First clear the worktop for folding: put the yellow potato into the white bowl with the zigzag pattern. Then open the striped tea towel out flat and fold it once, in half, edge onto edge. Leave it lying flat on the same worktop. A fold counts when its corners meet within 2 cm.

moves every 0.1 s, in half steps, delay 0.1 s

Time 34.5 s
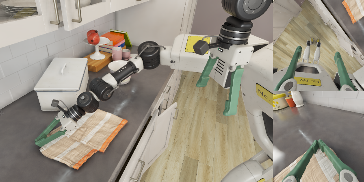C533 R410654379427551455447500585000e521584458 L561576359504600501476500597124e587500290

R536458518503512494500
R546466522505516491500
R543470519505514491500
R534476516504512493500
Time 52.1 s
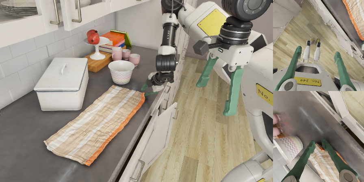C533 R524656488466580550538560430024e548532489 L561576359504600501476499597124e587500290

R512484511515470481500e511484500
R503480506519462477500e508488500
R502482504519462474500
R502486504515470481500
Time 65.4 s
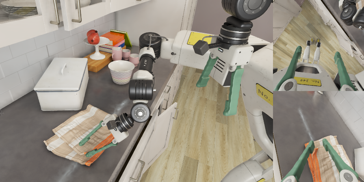C533 R459646369421557477444450566032e521574460 L561576359504600501476500597124e587500290

R492496512461534485500e499498499
R493498513460532487500e502494504
R492496514460532487500e503496506
R493496513463532487500e500492500
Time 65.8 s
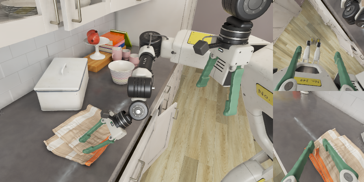C533 R458646371422558478457475587032e522573460 L561576359504600501476499597124e587500290

R495496511466530487500e500492500
R495496509470524491500
R496498507477520492500
R497498506487512496500
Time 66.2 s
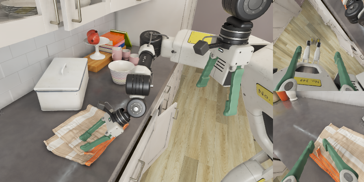C533 R457645373422560480474498596032e522573461 L561576359504600501476499597124e587500290

hold
R500502500
hold
R497502503
R482504516e503482508
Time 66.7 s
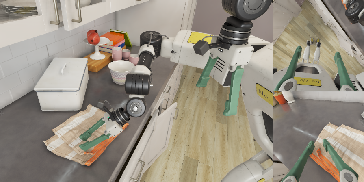C533 R456645374422560480475500597032e522573461 L561576359504600501476499597124e587500290

R463506533e508476521
R445506549
R432510562
R425512570499500501500
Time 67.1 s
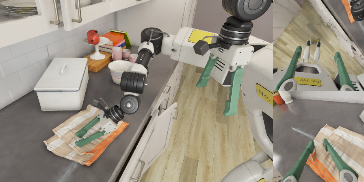C533 R448647381422560481476499597032e524570467 L561576359504600501476499597124e587500290

R424512571e516512538
R432512565e513514529
R439512558499502501500
R452512545e503498506
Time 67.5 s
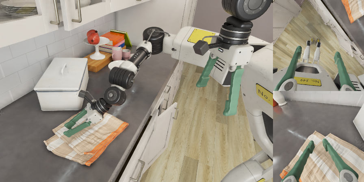C533 R432649396422560481476500597032e526572473 L561576359504600501476499597124e587500290

R463516533e498492496
R475524520
R488534513
R493536507
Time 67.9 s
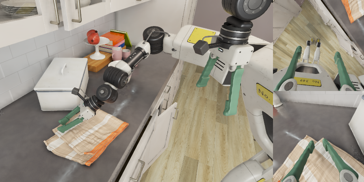C533 R425654402422559481476500597032e526572472 L561576359504600501476499597124e587500290

R494530506
R499520501
R500506500
hold
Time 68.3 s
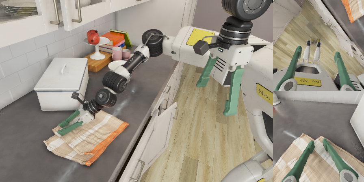C533 R424658403421559481477500597032e526574471 L562576359504600501476500597124e587500290

hold
R500506500501500499490
R501506499501500499490
R500506497501500499490
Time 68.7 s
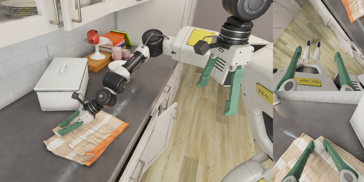C533 R424658403421559481477500597022e526574471 L562576359504600501476499597124e587500290

R500504497500500500490
R500504497500500500490
R500504500501500499493
R500504500501500499494
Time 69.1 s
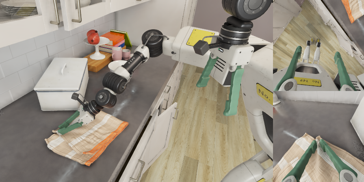C533 R424659402422559481476500597005e525574470 L561576359504600501476500597124e587500290

R498500496
R498488484
R498474473
R496468469
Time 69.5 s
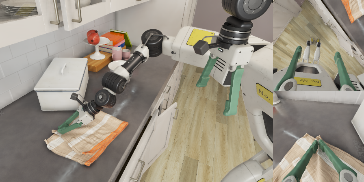C533 R423656399422559481476500597002e525573469 L561576359504600501476500597124e587500290

R499474472
R500484486
hold
hold
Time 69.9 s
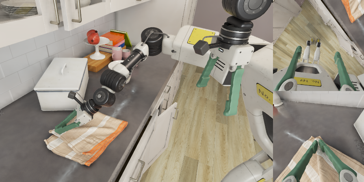C533 R423652396422559481477499597002e524571466 L561576359504600501476500597124e587500290

hold
hold
R497506477499492501500
R495512456499484501500e494516486
R493516449499482501500
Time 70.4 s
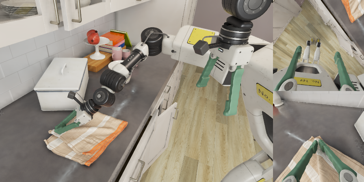C533 R423653393422559478473500596002e523572465 L562576359504600501476499597124e587500290

R493512455499482501500
R497506475
R500502492
hold
